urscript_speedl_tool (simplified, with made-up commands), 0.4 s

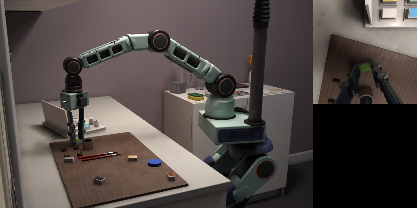R -317 444 1280, 0 100 0, 58 0 81, 29. Base. Camera 482, 0 24 97, 100 1 0

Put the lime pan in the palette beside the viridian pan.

speedl(in_tool([0.042, 0.075, -0.076, 0.00, 0.00, 0.08]), a=5)
rq_move(220)
set_base([0.000, 0.000, 0.000])
